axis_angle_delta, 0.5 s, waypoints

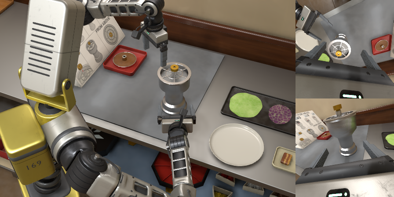R 491 46 125, 47 87 -17, 88 -47 0, 110. L 471 168 314, 0 0 -100, -4 100 0, 110. Base. Camera -73 -859 1250, 31 63 -71, 88 -47 -3

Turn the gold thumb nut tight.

done
